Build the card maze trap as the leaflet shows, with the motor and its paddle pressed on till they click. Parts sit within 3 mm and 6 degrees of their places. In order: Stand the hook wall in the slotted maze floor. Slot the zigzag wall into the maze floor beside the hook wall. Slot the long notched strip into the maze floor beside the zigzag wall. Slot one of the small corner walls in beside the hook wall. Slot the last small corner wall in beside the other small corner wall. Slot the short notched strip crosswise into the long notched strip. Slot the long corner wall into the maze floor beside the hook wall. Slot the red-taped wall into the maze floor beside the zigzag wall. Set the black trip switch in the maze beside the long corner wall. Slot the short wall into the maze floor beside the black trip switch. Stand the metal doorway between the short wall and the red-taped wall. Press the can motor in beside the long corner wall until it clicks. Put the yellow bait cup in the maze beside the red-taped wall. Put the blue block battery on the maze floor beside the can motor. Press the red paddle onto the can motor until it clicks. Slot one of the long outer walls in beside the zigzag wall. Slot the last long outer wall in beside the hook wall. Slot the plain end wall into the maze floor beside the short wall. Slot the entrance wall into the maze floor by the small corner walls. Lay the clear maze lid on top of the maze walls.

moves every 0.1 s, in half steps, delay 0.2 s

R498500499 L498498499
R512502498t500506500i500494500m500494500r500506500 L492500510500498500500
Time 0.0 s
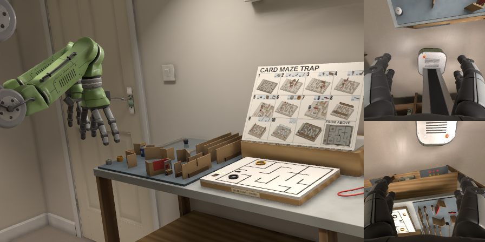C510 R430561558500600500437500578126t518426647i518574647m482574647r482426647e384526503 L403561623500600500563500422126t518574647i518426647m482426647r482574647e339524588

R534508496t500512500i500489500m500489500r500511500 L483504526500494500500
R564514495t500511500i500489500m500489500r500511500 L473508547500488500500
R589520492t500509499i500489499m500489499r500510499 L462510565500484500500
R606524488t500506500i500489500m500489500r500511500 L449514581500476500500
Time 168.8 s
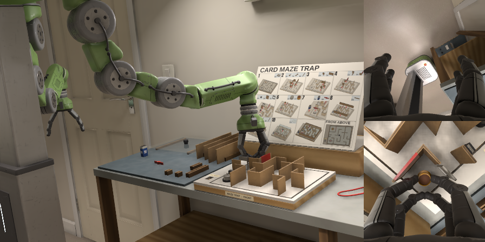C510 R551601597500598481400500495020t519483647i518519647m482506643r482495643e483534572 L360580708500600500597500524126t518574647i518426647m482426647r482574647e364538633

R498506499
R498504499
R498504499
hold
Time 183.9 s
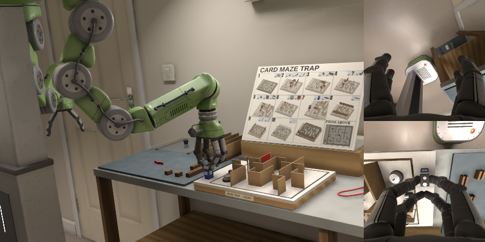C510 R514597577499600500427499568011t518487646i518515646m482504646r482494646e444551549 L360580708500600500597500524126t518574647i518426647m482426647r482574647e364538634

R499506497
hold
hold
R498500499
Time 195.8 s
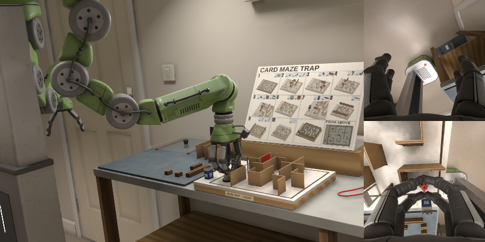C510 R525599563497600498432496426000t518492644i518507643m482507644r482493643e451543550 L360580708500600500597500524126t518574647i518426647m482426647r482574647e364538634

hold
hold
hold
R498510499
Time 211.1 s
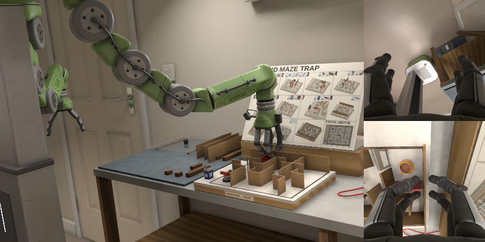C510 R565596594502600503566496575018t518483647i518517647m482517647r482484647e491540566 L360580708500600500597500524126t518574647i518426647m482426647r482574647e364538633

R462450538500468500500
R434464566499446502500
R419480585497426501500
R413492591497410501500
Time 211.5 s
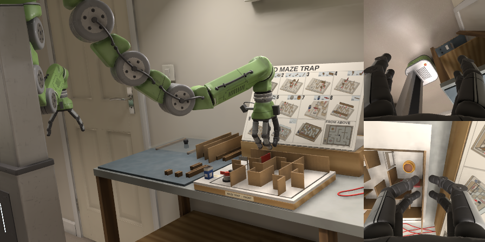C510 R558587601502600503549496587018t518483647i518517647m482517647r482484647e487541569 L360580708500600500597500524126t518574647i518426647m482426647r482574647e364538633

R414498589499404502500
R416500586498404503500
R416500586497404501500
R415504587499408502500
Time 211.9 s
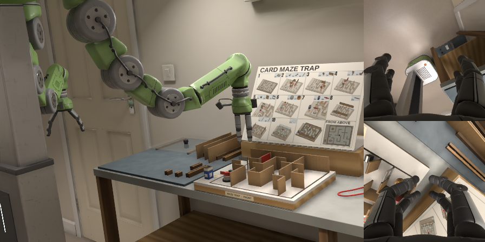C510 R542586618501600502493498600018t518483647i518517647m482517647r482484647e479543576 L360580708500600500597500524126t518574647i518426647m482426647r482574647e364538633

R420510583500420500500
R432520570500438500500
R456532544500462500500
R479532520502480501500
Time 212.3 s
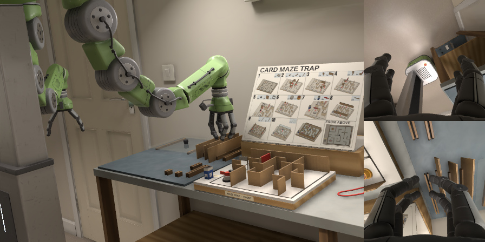C510 R524588638500600500433500574018t518483647i518517647m482517647r482484647e472543583 L360580708500600500597500524126t518574647i518426647m482426647r482574647e364538633

R493520505
hold
hold
hold
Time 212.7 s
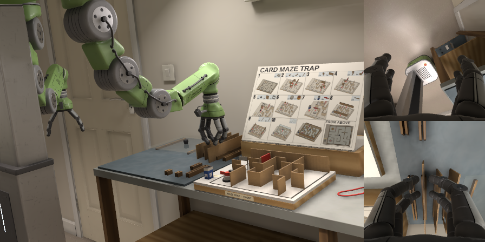C510 R521593641499600500426499567018t518483647i518517647m482517647r482484647e471544584 L360580708500600500597500524126t518574647i518426647m482426647r482574647e364538633

hold
R499512497t500505500i500496500m500495500r500505500
R500524496i500495500
R500526496t500506500i500495500m500495500r500505500
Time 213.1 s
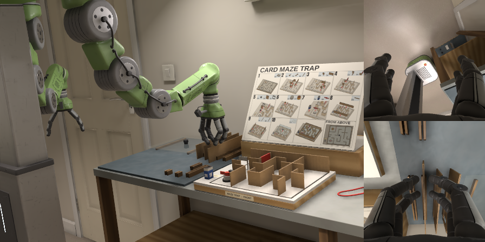C510 R521593641499600501426499568018t518483647i518517647m482517647r482484647e471544584 L360580708500600500597500524126t518574647i518426647m482426647r482574647e364538633

R499520497t500506500i500495500m500494500r500506500
R499510497t500506500i500495500m500495500r500505500
Rt500506500i500495500m500494500r500506500
R499498497t500501500i500495500m500499500r500505500
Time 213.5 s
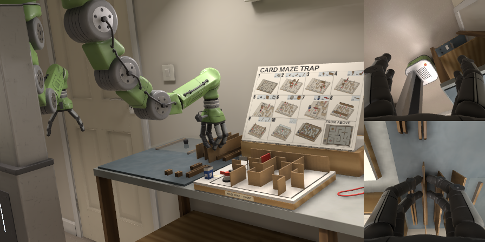C510 R521598640499600500426499568003t518491647i518510647m482510647r482491647e470545583 L360580708500600500597500524126t518574647i518426647m482426647r482574647e364538633

Rt500507496i500490495m500489495r500510495
Rt500519489i500474484m500473484r500526484
Rt500529481i500461471m500460471r500538471
Rt500530480i500459469m500458468r500540468
Ri500460470m500459469r500539469
R499496497r500539470
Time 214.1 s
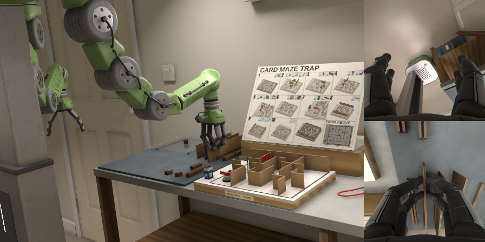C510 R521598640499600501426499568000t518494646i518507646m482508646r482494646e470545583 L360580708500600500597500524126t518574647i518426647m482426647r482574647e364538633

R499482497
R499462497
R501434498
R502414492500498500500
R509412464500490500500
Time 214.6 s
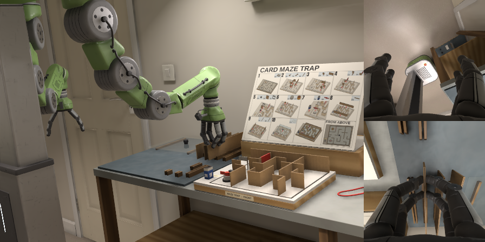C510 R521593640499600501426499568000t518494646i518508646m482507646r482494646e471544583 L360580708500600500597500524126t518574647i518426647m482426647r482574647e364538633

R518428428499480502500
R526458395499470502500
R531484373499462502500
R535498363499454502500
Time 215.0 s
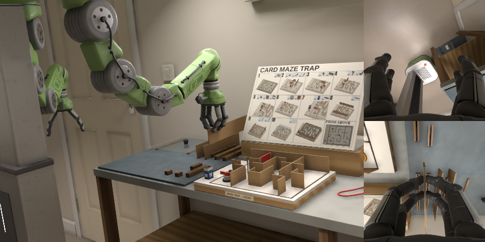C510 R525576628500600501418499558000t518495646i518508646m482507646r482494646e471540578 L360580708500600500597500524126t518574647i518426647m482426647r482574647e364538633

R536500364497448501500
R535500366497444501500
R534502365498442499500
R534502365498440499500
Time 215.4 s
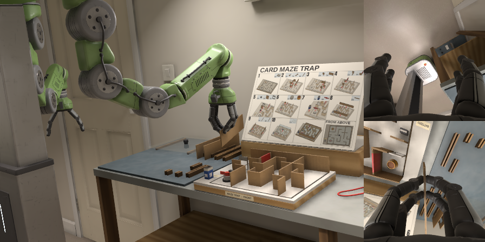C510 R532576600499600501403498525000t518495646i518508646m482507646r482494646e469539564 L360580708500600500597500524126t518574647i518426647m482426647r482574647e364538633

R534500365498438499500
R534500365498440499500
R533500362498440499500
R534500365498442499500
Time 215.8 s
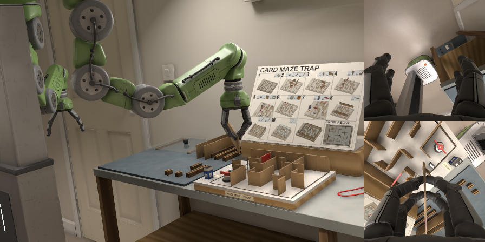C510 R539576572499600501402499482000t518495646i518508646m482507646r482494646e468536554 L360580708500600500597500524126t518574647i518426647m482426647r482574647e364538634

R534500365498444499500
R534500365498448499500
R534502365498454499500
R532514368498460499500
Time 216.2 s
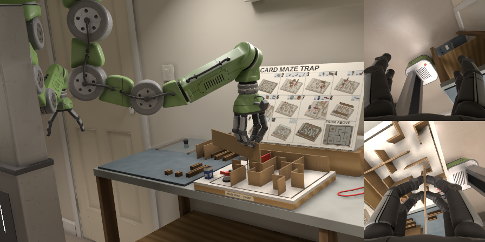C510 R546576547499600501414499448000t518495646i518508646m482507646r482494646e473532546 L360580708500600500597500524126t518574647i518426647m482426647r482574647e364538634

R529528381498466499500
R518550425498480499500
R505568471498492499500
R498562496
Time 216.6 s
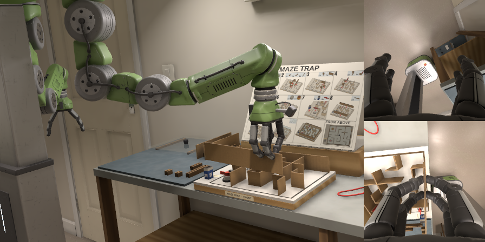C510 R552580522498600500431499427000t518495646i518508646m482507646r482494646e479531538 L360580708500600500597500524126t518574647i518426647m482426647r482574647e364538634

R496542502
R499520502
R498508499499500497500
R498500499
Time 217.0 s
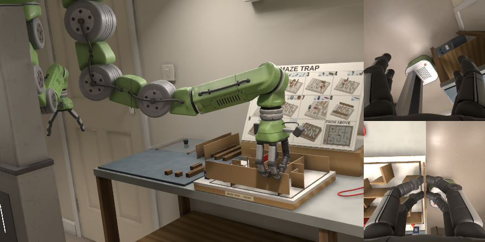C510 R553592521498600500432499426000t518495646i518508646m482507646r482494646e479535538 L360580708500600500597500523126t518574647i518426647m482426647r482574647e364538634

hold
hold
hold
hold
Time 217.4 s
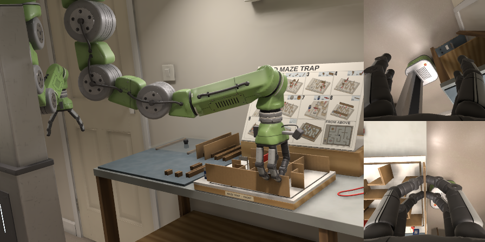C510 R553592521499600499433499426000t518495646i518508646m482507646r482494646e478535538 L360580708500600500597500524126t518574647i518426647m482426647r482574647e364538634

hold
R497500501
Rt501528481i500460469
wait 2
R499498502
R502500504499500502500
R506500506
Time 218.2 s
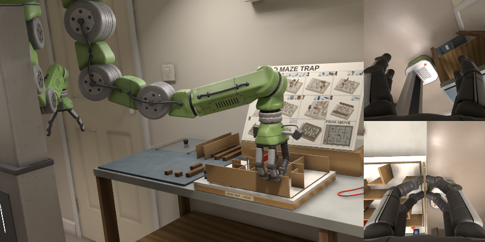C510 R553593521499600499433499426000t519495646i518508646m482507646r482494646e478535538 L360580708500600500597500524126t518574647i518426647m482426647r482574647e364538634

R508500507497498501500
R504502505
R501504503
R499504502
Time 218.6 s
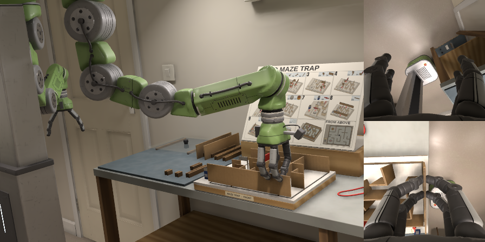C510 R554593522498600498433497426000t519495646i518508646m482507646r482494646e480535539 L360580708500600500597500524126t518574647i518426647m482426647r482574647e364538634

R497504501
R497504498
R497506498
R498506499
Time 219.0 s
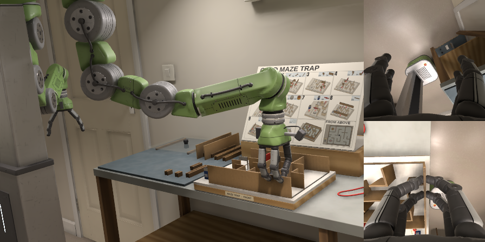C510 R554594523498600498433497426000t519495646i518508646m482507646r482494646e480535539 L360580708500600500597500524126t518574647i518426647m482426647r482574647e364538634

R498506499
R498506499
R498504499
R498502499
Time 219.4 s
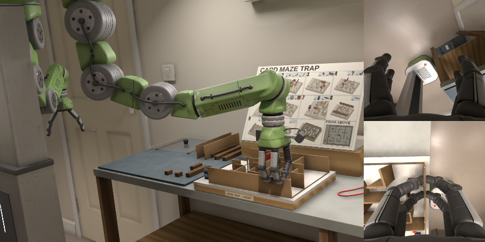C510 R554596522498600498433497426000t519495646i518508646m482507646r482494646e480536539 L360580708500600500597500524126t518574647i518426647m482426647r482574647e364538634

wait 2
Rt500518490i500473484m500473484r500526485
Rt500503499i500495498m500495498r500505498
Rt500499500i500501500m500501500r500499500
Rt500499500i500501500m500501500r500499500
Rt500498500i500501500m500501500r500499500
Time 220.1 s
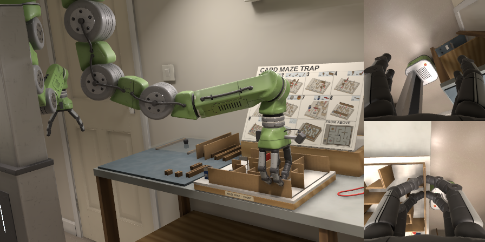C510 R554596522499600498433497426000t518493646i518509646m482509646r482493646e480536539 L360580708500600500597500524126t518574647i518426647m482426647r482574647e364538634

Ri500502500m500502500r500498500
Rt500492500i500507500m500507500r500492500
Ri500507500r500491500
Ri500505500m500505500r500493500
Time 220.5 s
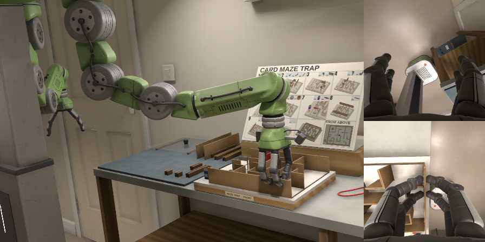C510 R554597522498600498433497426010t518488646i518513646m482513646r482488646e480536539 L360580708500600500597500524126t518574647i518426647m482426647r482574647e364538634

Rr500497500
hold
hold
R498488499
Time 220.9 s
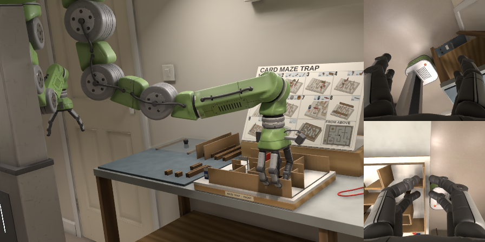C510 R554597522498600498433497426017t518484646i518517646m482517647r482483646e480536539 L360580708500600500597500524126t518574647i518426647m482426647r482574647e364538634

R498464499
R494448515500504500500
R484450556500514500500t500499500
R476464594500524500500
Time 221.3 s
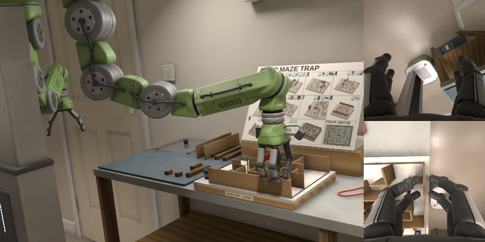C510 R554590523499600498432497426017t518484646i518517646m482517647r482483646e479534539 L360580708500600500597500524126t518574647i518426647m482426647r482574647e364538634

R472480618500530500500
R468492629502536501500
R468498632502542501500
R469500630502546501500
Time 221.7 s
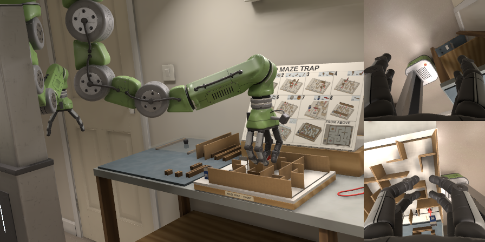C510 R549586546499600498419498442018t518483646i518517646m482517647r482483646e474536547 L360580708500600500597500524126t518574647i518426647m482426647r482574647e364538634

R468502629502548501500
R468500629502550501500
R468498632502552501500
R469498630503552499500
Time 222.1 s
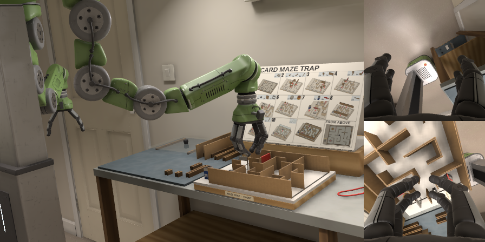C510 R543586573498600498404498473018t518483646i518517646m482517647r482483646e471539555 L360580708500600500597500524126t518574647i518426647m482426647r482574647e364538634

R468500629503552499500
R468500629503554499500
R468498629503552499500
R468498629503550499500
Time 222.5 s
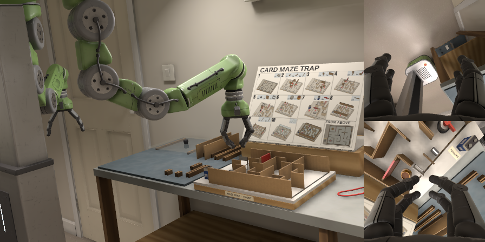C510 R536586601498600499401499511018t518483646i518517646m482517647r482483646e471541565 L360580708500600500597500524126t518574647i518426647m482426647r482574647e364538633

R469498630502548501500
R470498628502546501500
R470498628501544498500
R470502625501538498500
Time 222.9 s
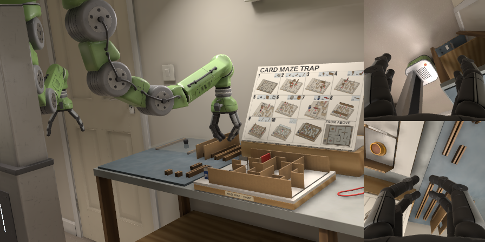C510 R530586628498600499411498545018t518483646i518517646m482517647r482483646e474539579 L360580708500600500597500524126t518574647i518426647m482426647r482574647e364538633

R469508618503532499500
R474518598503524499500
R486532561504516498500
R493534528504510498500
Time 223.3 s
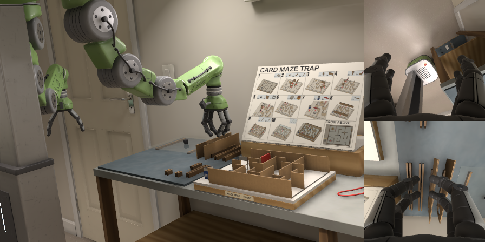C510 R524588653498600499424500565018t518483646i518517646m482517647r482483646e476533594 L360580708500600500597500524126t518574647i518426647m482426647r482574647e364538633

R499520506
R501504498
hold
hold
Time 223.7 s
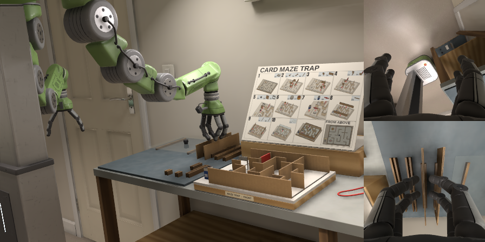C510 R523593657499600500427499568018t518483646i518517646m482517647r482483646e476533596 L360580708500600500597500524126t518574647i518426647m482426647r482574647e364538633

hold
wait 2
R500500496
R501498494
hold
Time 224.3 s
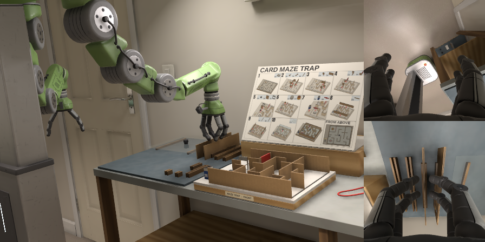C510 R523593657499600500427499568018t518483646i518517646m482517647r482483646e476533596 L360580708500600500597500524126t518574647i518426647m482426647r482574647e364538633

hold
R499500497
Rt500501500i500499500m500498500r500501500
R498510499t500504500i500496500m500495500r500504500
R498522499
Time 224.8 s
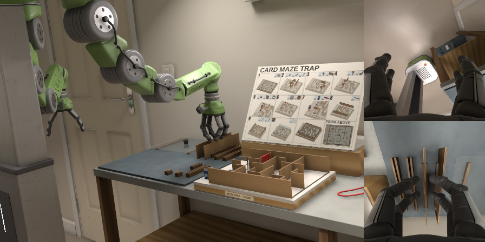C510 R523593657499600500427499568018t518483646i518517646m482517647r482483646e476533595 L360580708500600500597500524126t518574647i518426647m482426647r482574647e364538633

R497526498t500504500i500496500m500495500r500504500
R498522496t500504500i500495500m500495500r500505500
R499512497t500504500m500495500
Rt500504500i500495500m500495500r500505500
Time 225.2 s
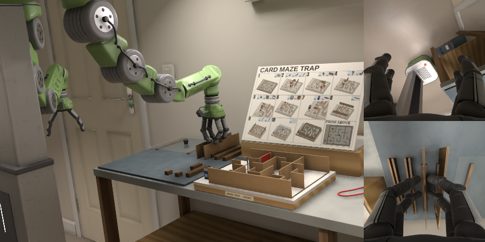C510 R523597657499600500427499568009t518488646i518513646m482511647r482487646e476534595 L360580708500600500597500524126t518574647i518426647m482426647r482574647e364538633

R499498497t500504500i500495500m500495500r500505500
Rt500499500i500495500m500499499r500505500
Rt500503499i500495498m500493497r500505498
R499500497t500515492i500479488m500476487r500522488
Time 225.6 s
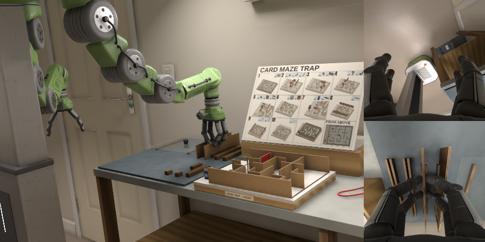C510 R523598657499600500427499568002t518491647i518509647m482508648r482491647e476534595 L360580708500600500597500524126t518574647i518426647m482426647r482574647e364538633

Rt500526485i500465476m500463475r500536475
R499498497500498500500t500530480i500460469m500458467r500541467
Rt500529481i500461470m500459468r500541468
Rr500540469
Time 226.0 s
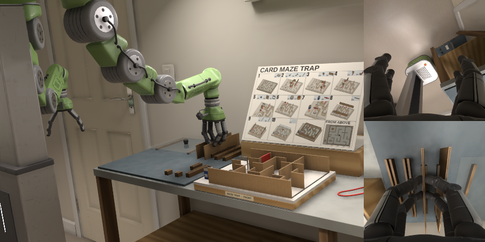C510 R523599657499600500426499567000t518493645i518506646m482506646r482493646e476534595 L360580708500600500597500524126t518574647i518426647m482426647r482574647e364538633

hold
R501486498
R501468498
R499440497
R499418495
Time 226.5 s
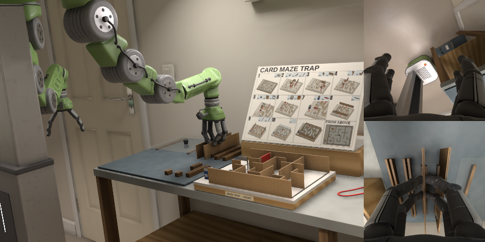C510 R523597657499600500426499567000t518493645i518506646m482506646r482493646e476533595 L360580708500600500597500524126t518574647i518426647m482426647r482574647e364538633

R490412469
R479420435
R469448401
R463476380
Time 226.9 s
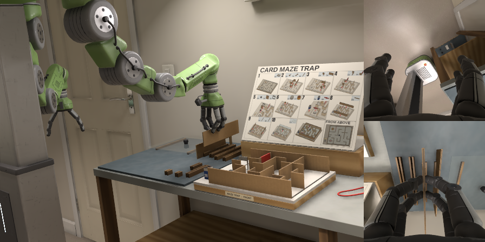C510 R521579651500600501426499567000t518493645i518506646m482506646r482493646e474534591 L360581708500600500597500523126t518574647i518426647m482426647r482574647e364538633

R463496364
R472502360
R486502360
R499502361
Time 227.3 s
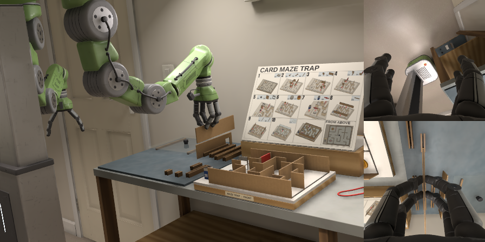C510 R515576628501600502426499567000t518493645i518506646m482506646r482493646e463541572 L360580708500600500597500524126t518574647i518426647m482426647r482574647e364538633

R511502368
R521502378
R525504392
R525506404
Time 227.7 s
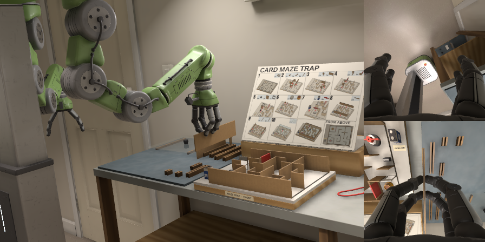C510 R516576597500600502426499567000t518493645i518506646m482506646r482493646e455541558 L360580708500600500597500524126t518574647i518426647m482426647r482574647e364538634

R522518418499500502500
R518530432
R510548458
R504560481
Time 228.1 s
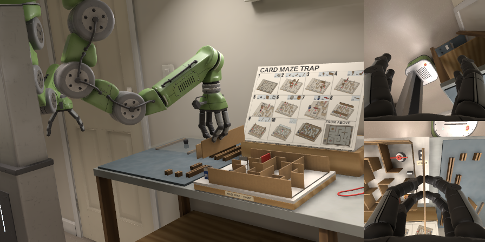C510 R521579580499600502426498567000t518493645i518506646m482506646r482493646e454542553 L360580708500600500597500524126t518574647i518426647m482426647r482574647e364538634

R499558495
R498544499
R498524499
R498508499
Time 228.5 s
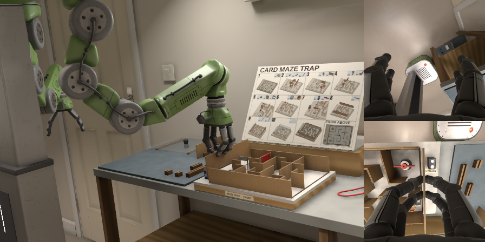C510 R521591578499600501426498567000t518493645i518506646m482506646r482493646e452549552 L360580708500600500597500524126t518574647i518426647m482426647r482574647e364538634

hold
hold
hold
hold
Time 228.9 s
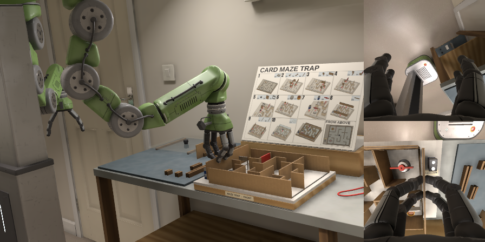C510 R521592578499600501426499567000t518493645i518506646m482506646r482493646e452549552 L360580708500600500597500524126t518574647i518426647m482426647r482574647e364538634

hold
R500502496
R501504494
R504502493498502499500
R504500493
R503500495500502500500
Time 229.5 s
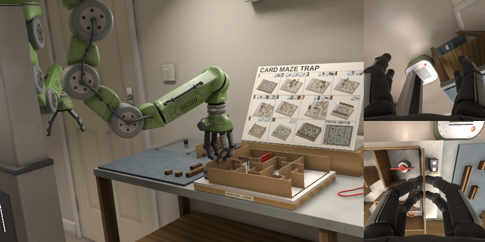C510 R522593577499600501426499568000t518493645i518506646m482506646r482493646e452550552 L360580708500600500597500524126t518574647i518426647m482426647r482574647e364538634

R502500497
R502502497
R502502497500498500500
R502502497
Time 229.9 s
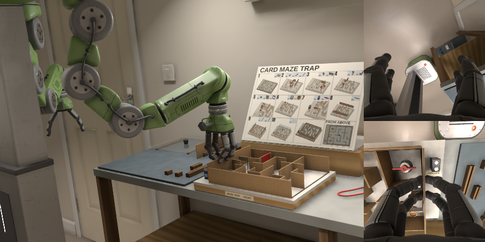C510 R523593577499600500427499568000t518493645i518506646m482506646r482493646e453550552 L360580708500600500597500524126t518574647i518426647m482426647r482574647e364538634

R502502497501498498500
R502504497
R499504497
R498506499
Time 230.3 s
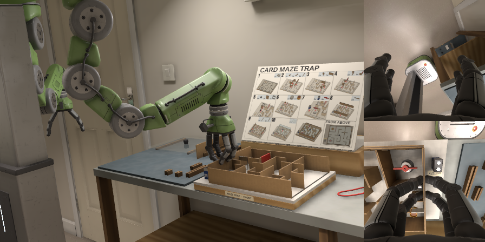C510 R523594576499600501426499567000t518493645i518506646m482506646r482493646e453550552 L360580708500600500597500524126t518574647i518426647m482426647r482574647e364538634

R498506499t500527482i500461469m500460470
R498506499
R498506499
R498506499
